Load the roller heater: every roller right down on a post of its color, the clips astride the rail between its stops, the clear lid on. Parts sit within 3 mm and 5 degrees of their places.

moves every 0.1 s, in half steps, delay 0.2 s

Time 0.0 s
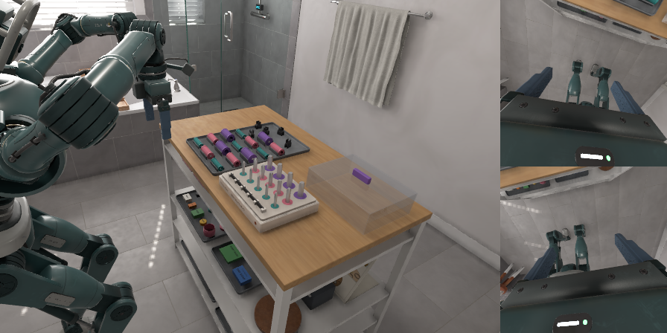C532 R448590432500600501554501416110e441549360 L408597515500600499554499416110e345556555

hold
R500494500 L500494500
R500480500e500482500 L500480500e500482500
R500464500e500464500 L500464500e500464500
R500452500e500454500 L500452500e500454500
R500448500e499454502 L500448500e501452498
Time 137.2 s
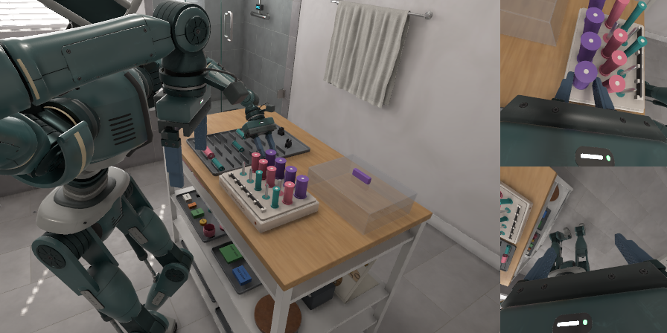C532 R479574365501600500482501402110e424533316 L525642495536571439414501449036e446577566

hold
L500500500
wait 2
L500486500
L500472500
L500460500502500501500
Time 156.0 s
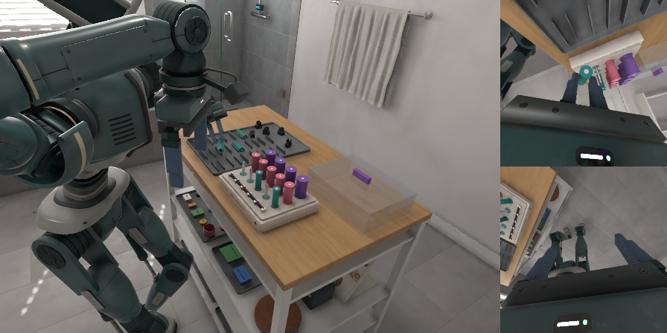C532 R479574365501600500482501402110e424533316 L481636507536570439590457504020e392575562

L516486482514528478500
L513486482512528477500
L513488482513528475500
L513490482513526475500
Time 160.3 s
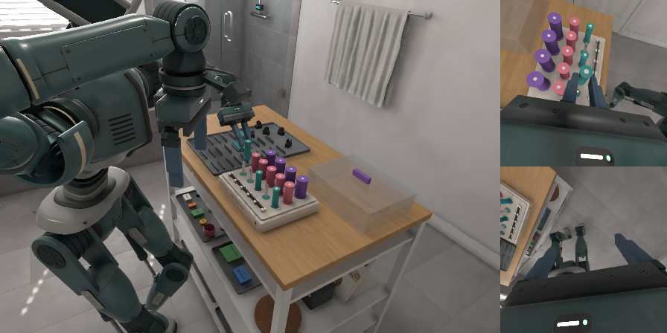C532 R479573365501600500482501402110e424533316 L505624477536571439414500449020e438576568

L500524496
L498528499
L501538498
L500548500
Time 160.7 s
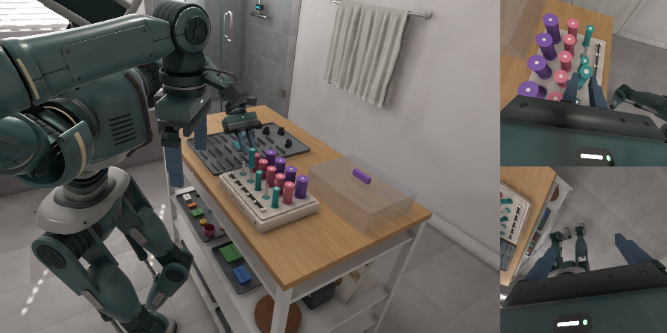C532 R479573365501600500482501402110e424533316 L508630473535570438413499450020e446576567

L500548500
L500542500
L498528499
L500516500
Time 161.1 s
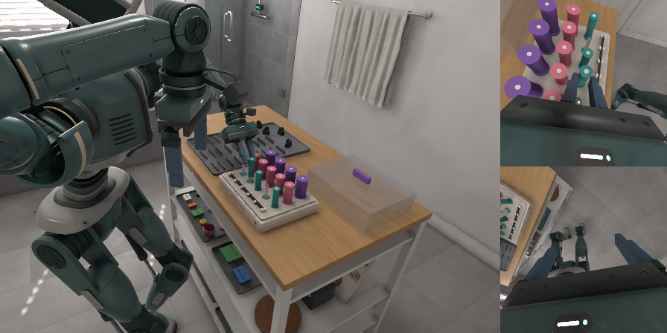C532 R479573365501600500482501402110e424533316 L508639473535570438413499450020e449577566

L500506500
hold
hold
L500500500500500500510
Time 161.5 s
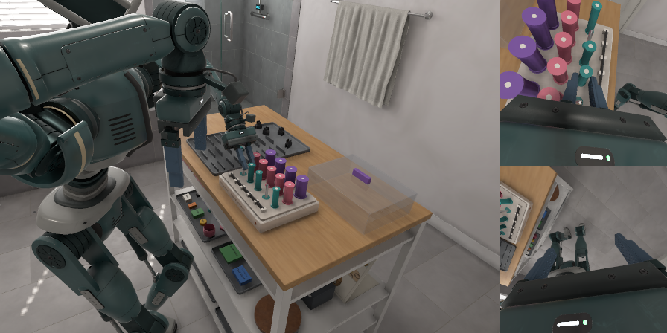C532 R479573365501600500482501402110e424533316 L508642473535570438413499450020e449577565

L500500500500500500509
hold
hold
hold
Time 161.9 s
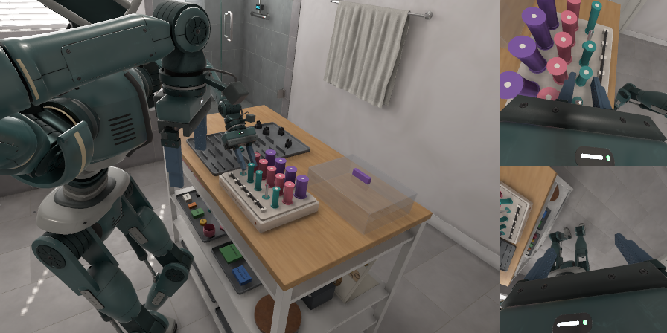C532 R479573365501600500482501402110e424533316 L508642473535570438414499450029e449578565

hold
L500486500
L500472500
L502460501502500501500
L501456503505500503500
L498460511515500510500
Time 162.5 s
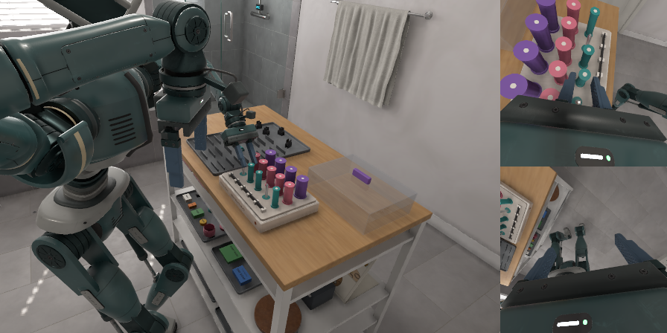C532 R479573365501600500482501402110e424533316 L508637473535570438414499450029e448577566

L499470521526500514500
L497482531533500519500
Re502500501 L496492540535500520500e527484491
L493500552535500520500
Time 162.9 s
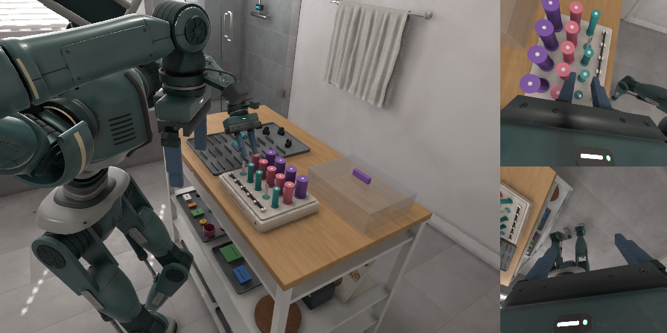C532 R479573365501600500482501402110e424533316 L508631476529581449413499450029e449576566

L491506563535500520500
L489514574535500520500
L489518581535500520500
L489522585535500520500
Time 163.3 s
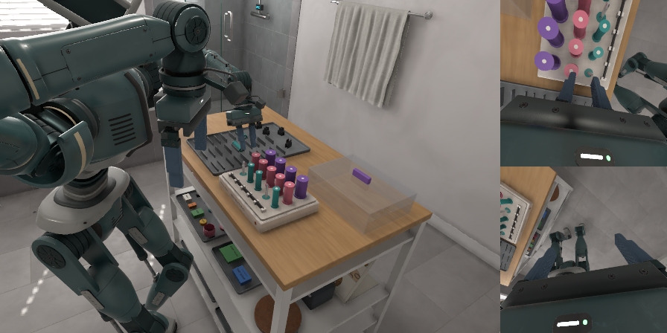C532 R479573365501600500482500402110e424533316 L506631488516595471413499450029e453573564

L488524587535498520500
L486528586535498520500
L486530586535500520500
L488530587535500520500
